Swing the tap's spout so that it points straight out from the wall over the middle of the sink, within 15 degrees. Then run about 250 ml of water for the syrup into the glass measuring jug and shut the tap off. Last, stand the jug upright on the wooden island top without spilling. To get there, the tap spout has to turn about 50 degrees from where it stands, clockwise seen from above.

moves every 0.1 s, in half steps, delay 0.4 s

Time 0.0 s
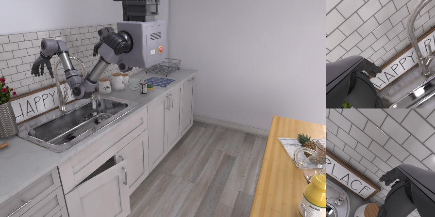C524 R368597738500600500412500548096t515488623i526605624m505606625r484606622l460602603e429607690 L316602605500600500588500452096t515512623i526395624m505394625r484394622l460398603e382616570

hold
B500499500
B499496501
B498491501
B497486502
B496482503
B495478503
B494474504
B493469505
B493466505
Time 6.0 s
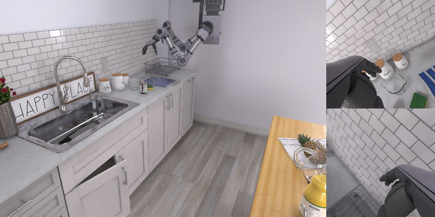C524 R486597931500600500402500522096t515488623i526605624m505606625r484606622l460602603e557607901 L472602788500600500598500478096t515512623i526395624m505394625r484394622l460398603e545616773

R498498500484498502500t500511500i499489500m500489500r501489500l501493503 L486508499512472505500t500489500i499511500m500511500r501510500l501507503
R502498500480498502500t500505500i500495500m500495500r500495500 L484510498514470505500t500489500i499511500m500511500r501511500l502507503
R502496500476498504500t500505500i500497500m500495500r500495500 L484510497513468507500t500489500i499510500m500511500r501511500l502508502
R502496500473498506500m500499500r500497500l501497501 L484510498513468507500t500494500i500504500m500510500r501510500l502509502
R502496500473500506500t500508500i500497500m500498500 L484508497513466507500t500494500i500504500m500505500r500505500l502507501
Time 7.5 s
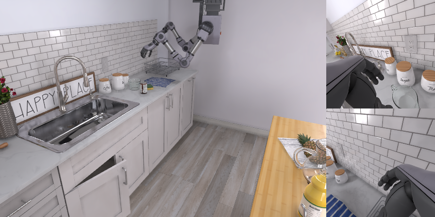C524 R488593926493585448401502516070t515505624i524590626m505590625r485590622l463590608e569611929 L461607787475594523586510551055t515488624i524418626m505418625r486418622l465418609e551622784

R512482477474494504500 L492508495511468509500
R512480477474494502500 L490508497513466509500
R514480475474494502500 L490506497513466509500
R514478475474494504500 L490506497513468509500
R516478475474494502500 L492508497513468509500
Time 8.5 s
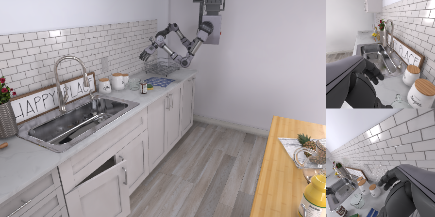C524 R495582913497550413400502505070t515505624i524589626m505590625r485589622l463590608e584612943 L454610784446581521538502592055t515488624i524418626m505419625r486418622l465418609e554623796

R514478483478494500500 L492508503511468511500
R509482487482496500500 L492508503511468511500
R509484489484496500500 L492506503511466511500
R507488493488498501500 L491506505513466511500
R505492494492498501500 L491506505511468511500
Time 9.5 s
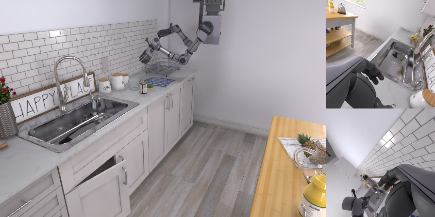C524 R502570904505514401400500495070t515505624i524589626m505590625r485589622l463590608e591613947 L449613784424565496479481596055t515488624i524418626m505419625r486418622l465418609e550619808

L498502500502490504500
L500500500500496502500
L500500500
hold
hold
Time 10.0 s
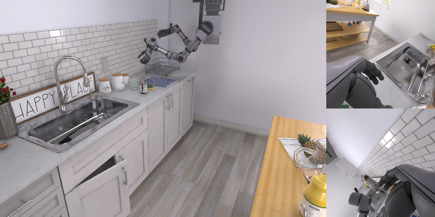C524 R502570903506514401400500494070t515505624i524589626m505590625r485589622l463590608e591613947 L447614784422559481457471586055t515488624i524418626m505419625r486418622l465418609e546615811

hold
R500506500e500506500 L500506500e500506500
R500516500e500516500 L500518500e500518500
R500528500e500530500 L500530500e500530500
R500540500e500538500 L500538500e500538500
R500550500e504544498 L500548500e502544498
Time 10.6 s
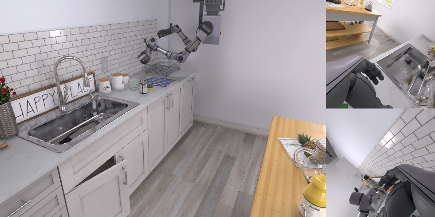C524 R502570903506514401400500494070t515505624i524589626m505590625r485589622l463590608e591613947 L447615784422559479456471585055t515488624i524418626m505419625r486418622l465418609e545615811

R500550500e504544498 L500550500e504544498
R500546500e502542500 L500546500e502544498
R500538500e500540500 L500540500e500540500
R500538500e500538500 L500540500e500540500
R500538500e498538500 L500538500e500540500
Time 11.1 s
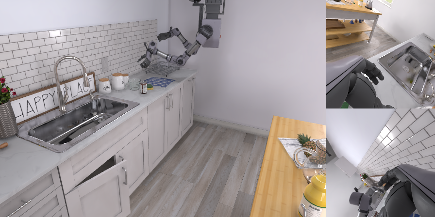C524 R502581903506514401400500494070t515505624i524589626m505590625r485589622l463590608e591621947 L447625784422559479456471585055t515488624i524418626m505419625r486418622l465418609e546623811

R500538500e500540500 L500538500e500540500
R500540500e500540500 L500540500e500540500
R500542500e500540500 L500542500e500540500
R500540500e500540500 L500540500e500540500
R500538500e498540500 L500538500e498540500
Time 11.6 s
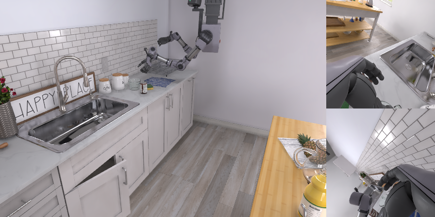C524 R502592903506514401400500494070t515505624i524589626m505590625r485589622l463590608e592633947 L447636784422559479456471585055t515488624i524418626m505419625r486418622l465418609e546634811

R500538500e498540502 L500538500e500540500
R500540500e500540500 L500540500e500542500
R500542500e500542500 L500542500e500542500
R500538500e498540502 L500538500e498540500
R500530500e496538504 L500530500e496538502
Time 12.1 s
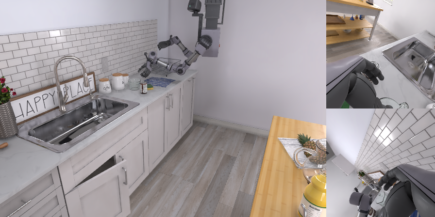C524 R502603903506514401400500494070t515505624i524589626m505590625r485589622l463590608e592644947 L447647784422559479456471585055t515488624i524418626m505419625r486418622l465418609e546646811

R500516500e496524504 L500516500e496526502
hold
hold
hold
hold
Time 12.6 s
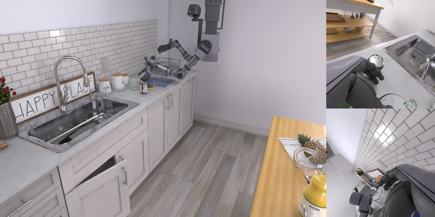C524 R502613903506514401400500494070t515505624i524589626m505590625r485589622l463590608e591655947 L447657784422559479456471585055t515488624i524418626m505419625r486418622l465418609e546657811

R500502500
L498504498t500498500i500502500m500503500r500502500l501503500
L494512495t500495500i500504500m500505500r500505500l501505500
L489522493502498500500i500505500m500505500l501505500
L481534488t500496500i500505500m500505500r500505500l501505500
L475544484500498500500t500496500i499506500m500505500r500505500l501505500
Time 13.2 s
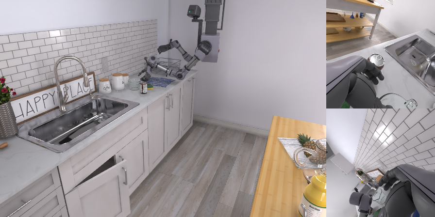C524 R502613903506514401400500494070t515505624i524589626m505590625r485589622l463590608e591656947 L447657784422559479456471585055t515488624i524418626m505419625r486418622l465418609e545658811

L475548484t500496500i499506500m500505500r500505500l501505500
L479546486t500496500i499506500m500505500r500505500l501505500
L483544488t500496500i499506500m500505500r500505500l501505500
L485540491t500496500i499506500m500505500r500505500l501505500
L489530491t500496500i499506500m500505500r500505500l501505500
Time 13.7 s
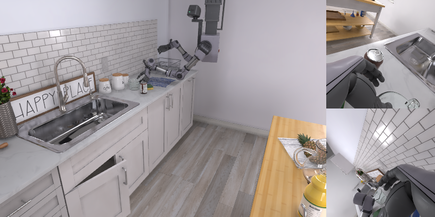C524 R502613903506514401400500494070t515505624i524589626m505590625r485589622l463590608e591656947 L443665782422559479455471584043t515483624i523424626m505425625r487424622l466425609e544658808

L492520495t500496500i499507500m500505500r500505500l501505500
Lt500496500i499507500m500505500r500505500l501505500
L500504500t499495500i499507500m500505500r500505500l501505500
Lt499501500i499507499m500505500r500505500l501505500
Li499507499m500505500r500505500l501505500
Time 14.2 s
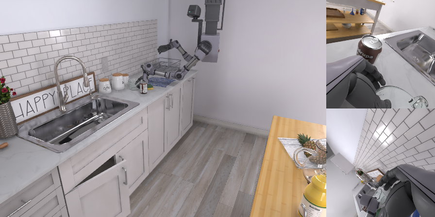C524 R502613903506514401400500494070t515505624i524589626m505590625r485589622l463590608e591656947 L438676779422559479455471584028t515477624i522434626m505433625r487432622l468432609e542657805

Li499507500m500505500r500505500l501505500
Lt500501500m500505500r500505500l501505500
Lm500505500r500505500l501505500
L500500500i500502499m500506500r500505500l501505500
Lt500493499i500505498m500501499r501507500l501506500
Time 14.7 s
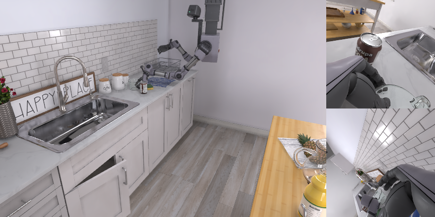C524 R502613903506514401400500494070t515505624i524589626m505590625r485589622l463590608e591656947 L438677778422559479455471584017t515475625i521444625m505441625r488439622l469440609e542657805

Lt501483496i499509497m500502498r501508500l501506500
Lt502473491i499514494m500503496
Lt502473490i499515493m500505497r500505497
Lt502485495i499510495m500502499r501507497
Lt502483495i499512495m500503500
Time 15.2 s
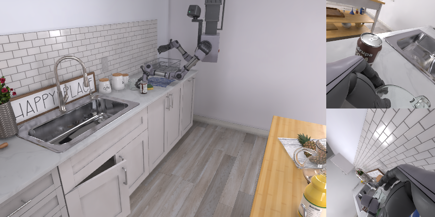C524 R502613903506514401400500494070t515505624i524589626m505590625r485589622l463590608e591656947 L438677778422559479455471584010t515475624i521451625m505448625r489447622l471448610e542657805

L500498500t503479492i499514493m500504499r501506497
L500488502t503475490i499516492m500505498r501508496
L502472504502500502500
L499446506504500502500t504473489i499517491m500507497
L501428506504502502500i499516492
L505418511504508504500t506473489i499515492
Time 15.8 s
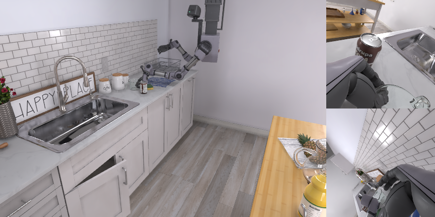C524 R502613903506514401400500494070t515505624i524589626m505590625r485589622l463590608e591656947 L438677778422559479455471584000t515466623i520454624m505450624r489450623l472452609e542657805

L513428513504516504500
L519454516504526502500
L521474516504532500500
L523482514502532502500
L523484514500534502500
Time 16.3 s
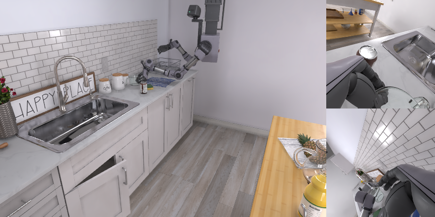C524 R502613903506514401400500494070t515505624i524589626m505590625r485589622l463590608e591656947 L439663780421559482457469585000t514466623i520455624m505450624r489449623l472452609e541656806

L521486516502534500500
L519486516502534502500
L521486514502534502500
L521488514502534500500
L519486514502532500500
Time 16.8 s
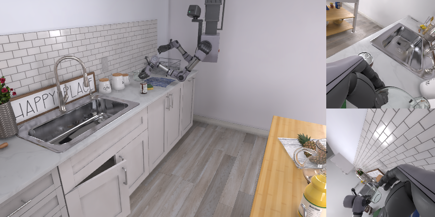C524 R502613904506514401400500494070t515505624i524589626m505590625r485589622l463590608e591656947 L445655785419559506483468593000t514466623i520455624m505450624r489449623l472452609e548662806

L519486514502532500500
L519486516502534500500t507473489r501510495
L521486516502534500500
L519484516502534500500
L519486516502534498500
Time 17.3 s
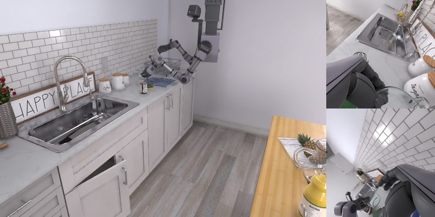C524 R502613903506514401400500494070t515505624i524589626m505590625r485589622l463590608e591656947 L451652791425559531514468594000t514466623i520455624m505450624r489449623l472452609e555666801

L519486514502534498500
L519486516504534500500
L517486516504534500500i499515493m500508496
L517486516502534498500
L517486516502534498500
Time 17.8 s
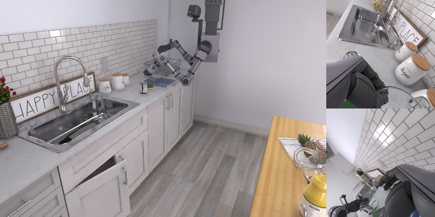C524 R502613903506514401400500494070t515505624i524589626m505590625r485589622l463590608e591656947 L457649796439559553543468585000t514466623i520454624m505450624r489449623l472452609e558668793

L518486518502534498500
L519486516502534498500
L517486516502534500500
L517486516502534498500t508474489m500508495
L516486518502534498500
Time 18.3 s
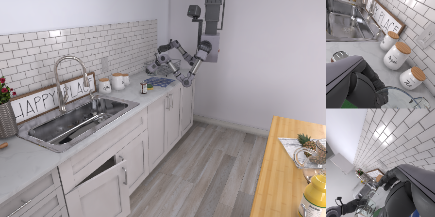C524 R502613904506514401400500494070t515505624i524589626m505590625r485589622l463590608e591656947 L463645802459559570568468566000t514466623i520455624m505451624r489449623l472452609e558668779

L516484518502534498500
L516484518502534498500
L514486517502534498500
L514486517500534498500
L512486517500530498500
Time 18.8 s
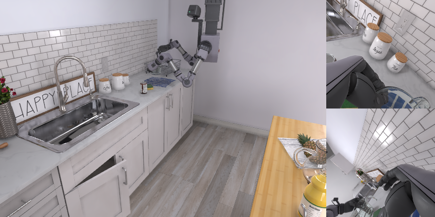C524 R502613903506514401400500494070t515505624i524589626m505590625r485589622l463590608e591656947 L469642807483559579585468541000t515466623i520455624m505451624r489449623l472452609e557664765

L511488515502526498500
L507492511502518498500
L504494504500510498500
Li499514493r501511494
hold
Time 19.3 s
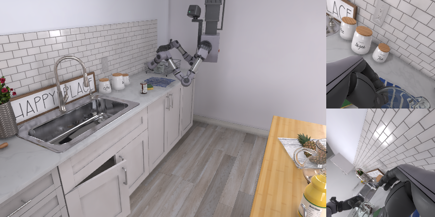C524 R502613903506514401400500494070t515505624i524589626m505590625r485589622l463590608e591656947 L475639812509559580594468513000t515466623i520455624m505451624r489449623l472452609e553658757

L500498500502500496500
hold
hold
hold
B500503500
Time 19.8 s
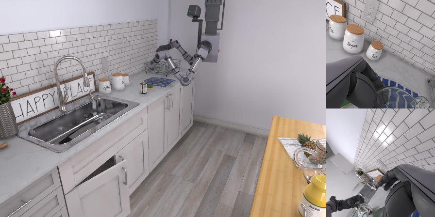C524 R502613903506514401400500494070t515505624i524589626m505590625r485589622l463590608e591656947 L476638814516559579595468504000t515466623i520454624m505451624r489450622l472452609e552657756

B501507499
B502511499
B503515499
B503519499
B504523498
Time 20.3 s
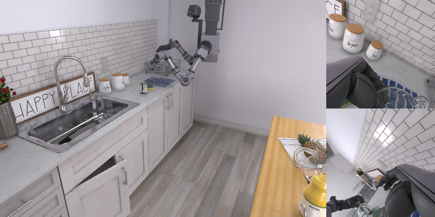C524 R502613903506514401400500494070t515505624i524589626m505590625r485589622l463590608e591656947 L476638814517558580595468504000t515466623i520454624m505451624r489450622l472452609e552657755

Lt508474490i499514493m500509495 B505527498
B505531497
B505535497
B506539497
B507542497
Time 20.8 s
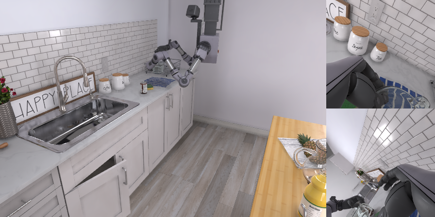C524 R498613894505514401400500495070t515505624i524589626m505590625r485589622l463590608e588656938 L472638805517558580595468503000t515466623i520454624m505451624r489450622l472452609e548657747

B508545496
B508548496
B508551496
B509554495
B510556495
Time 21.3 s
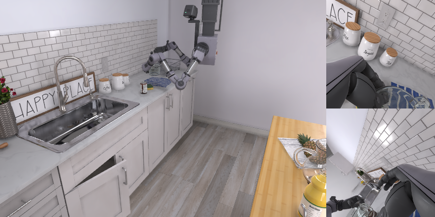C524 R491613876504514401400500496070t515505624i524589626m505590625r485589622l463590608e581656920 L463638787518558580595468502000t515466623i520454624m505451624r489450622l472452609e539657729

B510560495
B510562495
B511565495
B511566495
B512567494
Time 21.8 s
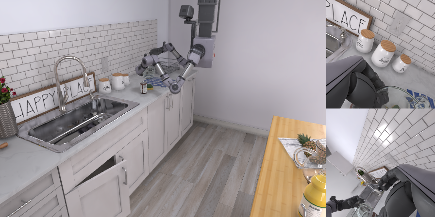C524 R480613850502514401400500498070t515505624i524589626m505590625r485589622l463590608e572656894 L451638762519558579595468501000t515466623i520454624m505451624r489450622l472452609e526657703

Lm500510494 B512570494
B512570494
B512571494
B512572494
B512572494
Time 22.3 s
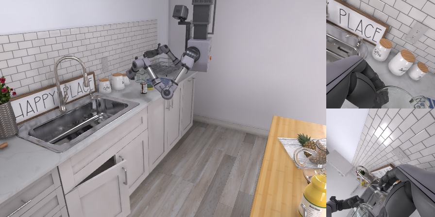C524 R466613819500514401400500500070t515505624i524589626m505590625r485589622l463590608e559656861 L435638731521558579595468498000t515466623i520454624m505451624r489450622l472452609e509657672

B512575494
B512573494
B512573494
B513574494
L496496496498500498500 B513572494
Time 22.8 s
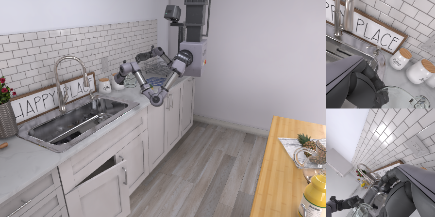C524 R450613785498514401400500502070t515505624i524589626m505590625r485589622l463590608e544656825 L417638698523558578595468496000t515466623i520454624m505451624r489450622l472452609e490657637

B512572494
B512572494
B512571494
B512569494
B511567495
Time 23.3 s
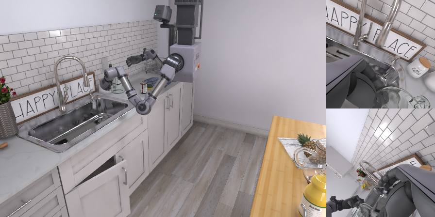C524 R433613751495514401400500505070t515505624i524589626m505590625r485589622l463590608e527656789 L398638665525558577594467494000t515466623i520454624m505451624r489450622l472452609e469657603

B511565495
Li499513494 B510563495
B510561495
B510559495
B510555495
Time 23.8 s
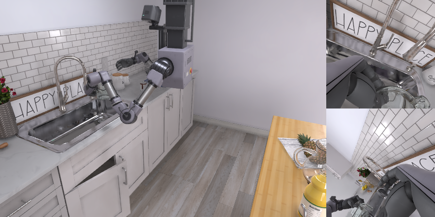C524 R416613720493514401400500507070t515505624i524589626m505590625r485589622l463590608e511656755 L379638634526558577594467492000t515466623i520454624m505451624r489450622l472452609e449657570

B509553495
Lm500511493 B508550496
B507546497
L500498500 B507543497
B507540496
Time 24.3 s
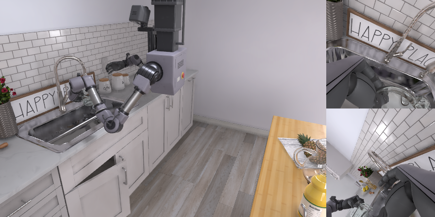C524 R401613694491514401400500509070t515505624i524589626m505590625r485589622l463590608e497656727 L363638609528558576594467490000t515466624i520454624m505451624r489450622l472452609e431657543

B506536497
B505531497
B505528498
B504525498
B503521498
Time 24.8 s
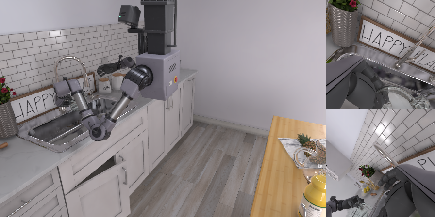C524 R390613674490514401401500510070t515505624i524589626m505590625r485589622l463590608e485656705 L350638589529558576594467489000t515466624i520454624m505451624r489450622l472452609e417657522

B503517498
B502512499
B501508500
hold
hold
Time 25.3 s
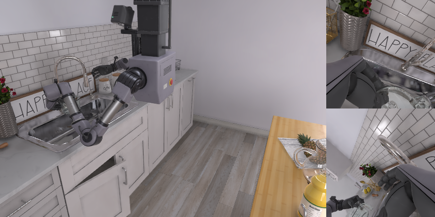C524 R383613662489514402401500511070t515505624i524589626m505590625r485589622l463590608e479656692 L343638578530558576594467488000t515466624i520454624m505451624r489450622l472452609e408657510

hold
hold
hold
R499502508t500502500i500498500m500498500r500498500l501495501 L497504508500502498500
R500504522t500505500i500496500m500495500r500495500l502493501 L496510520500504498500
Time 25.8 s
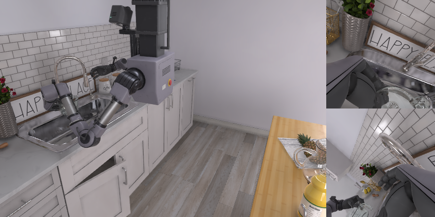C524 R382613660489514402401500511070t515505624i524589626m505590625r485589622l463590608e477656689 L342638576530558576594467488000t515466624i520454624m505451624r489450622l472452609e406657506

R498508540498500500500i500495500 L494522540500508498500
R497512554t500505500i500496500m500495500r500495500 L493534556500514498500
R494516568t500502500i500499500m500499500 L491542570500516498500
R485520577498502502500t500510500i500496500m500497500 L491546577500518498500
R471524578t500501500i500498500 L490548581500518498500
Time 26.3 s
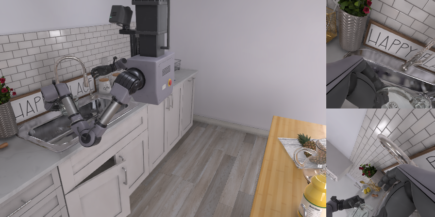C524 R382614664489514401401500511064t515507624i524587626m505587625r486586622l464584609e478655690 L341640579531558575594467486000t515466624i520454624m505451623r489450622l472452609e406658510

R459526574498500500500t500505500i500496500 L490550581500518498500
R444524565498500500500t500496500i500499500 L491548577500518498500
R433524554i500501500 L491550575500518498500
R424522537i500501500 L491554573500516500500
R424520519 L493554570500514500500
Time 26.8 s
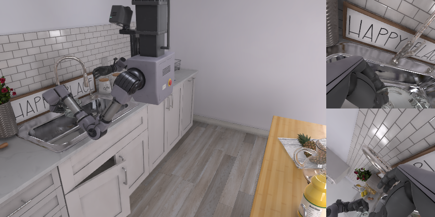C524 R377619683489511401401499511053t515514624i524582626m505582625r486583622l464583610e478649697 L340653599544557569590467471000t515466624i520454624m505451623r489450622l472452609e407662537

R432518494 L496556564498512498500
R442514474 L496560562498512498500
R460510454 L496560560500510498500t508475490i499512494m500512492
R475504441 L495558558500508498500
R484502436 L493552556498508500500
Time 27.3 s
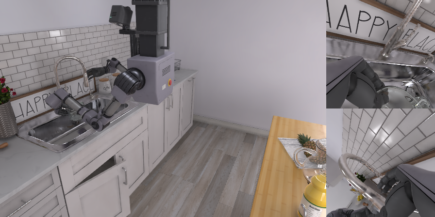C524 R359625694489510401401499511056t515511624i524582626m505582625r486583622l464583610e456640694 L338668619554557561584467456000t515467624i520454624m505451623r489450622l472452609e408659556

R490500439 L487544555498508500500
R492500441 L481536554500506500500
R493500447 L477530550500504498500
R494498457 L480520538498502498500
R494498473 L486508525498500500500
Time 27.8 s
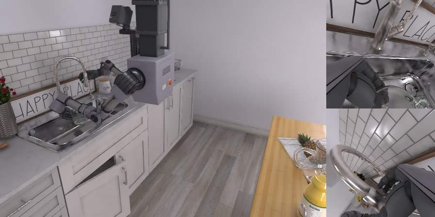C524 R350627679489511401401500511056t515511624i524582626m505582625r486583622l464583610e448642685 L338685636561557555579467448000t516466624i520454624m505451623r489451622l472452609e405652566

R497500488 L491502511498500500500
L496500502
hold
hold
hold
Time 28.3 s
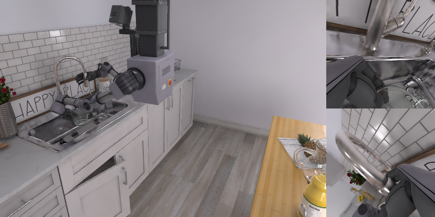C524 R348627668488511401401500512056t515511624i524582626m505582625r486583622l464583610e448648677 L334691646563557553577467444000t516466624i520454624m505451623r489451622l472452609e394636574

hold
L498496500
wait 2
R501498494 L498496500
R502498484
R503500466500498500500
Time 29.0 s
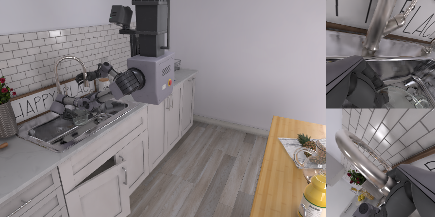C524 R349627668489511401401500511056t515511624i524582626m505582625r486583622l464583610e448648677 L334691646563557553577467445000t516466624i520454624m505451623r489451622l472452609e393634574

R504502454500496500500
R507500442
R508500434498496500500
R505498428498494500500
R499498430500492500500
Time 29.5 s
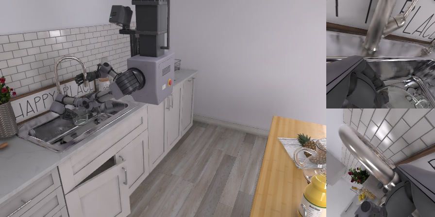C524 R349627663489511401401500511056t515511624i524582626m505582625r486583622l464583610e448650674 L333691647563557553577467445000t516466624i520454624m505451623r489451622l472452609e393633574

R493498429t500502500
R489498429498492500500
R483498428498490500500
R478500434500490500500t499503500
R476500439500490500500
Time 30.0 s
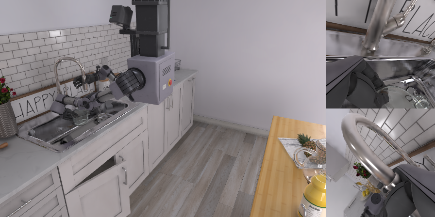C524 R352627646492511401400500508058t515509624i524582626m505582625r486583622l464583610e448657662 L334691647563557553577467445000t516466624i520454624m505451623r489451622l472452609e393633574

R475498449500490498500t499504500
R479498464
R484498478t501504501
R491498491500494500500
hold
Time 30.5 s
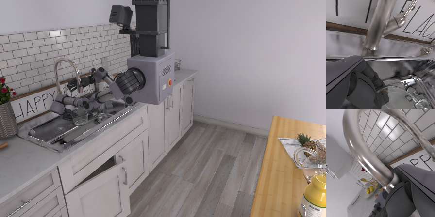C524 R348627628496511401400499504057t514510624i524582626m505582625r486583622l464583610e444657646 L334691646563557553577467445000t516466624i520454624m505451623r489451622l472452609e393633574

Rt501501500 Li499511495
hold
R496500504i500498500m500498500r500498500l500499500
R497500512t500503500m500499500r500495500l501496500
R498498524t500508500i500496500m500498500r501494500l501494500
